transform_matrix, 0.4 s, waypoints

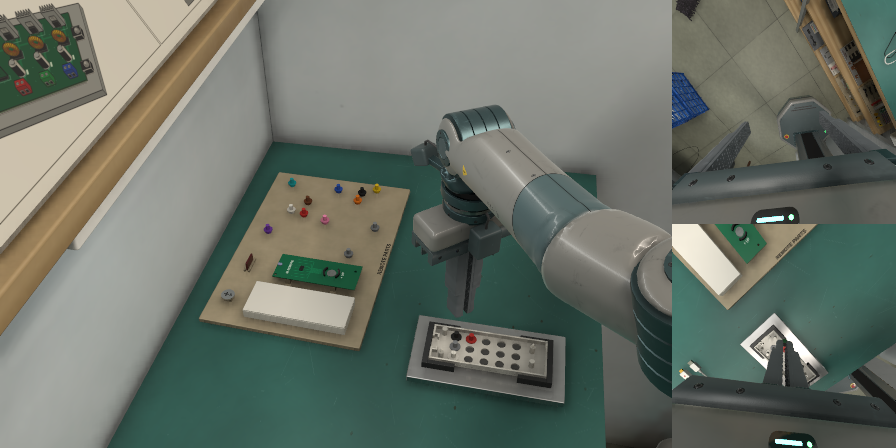R 338 -516 73, -1 -1 -100, -92 39 1, 5. L 414 157 324, 0 0 -100, 0 -100 0, 128. Base. Camera 921 -188 785, -55 -52 -65, -65 76 -5
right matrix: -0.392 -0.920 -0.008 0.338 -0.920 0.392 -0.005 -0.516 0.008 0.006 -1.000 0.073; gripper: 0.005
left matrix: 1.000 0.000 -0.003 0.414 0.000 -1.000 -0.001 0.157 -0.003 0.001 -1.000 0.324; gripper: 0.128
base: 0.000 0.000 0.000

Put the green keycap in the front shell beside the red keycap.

right matrix: -0.391 -0.920 -0.007 0.360 -0.920 0.391 0.002 -0.477 0.001 0.007 -1.000 0.057; gripper: 0.000
left matrix: 1.000 0.000 -0.001 0.414 0.000 -1.000 -0.002 0.157 -0.001 0.002 -1.000 0.324
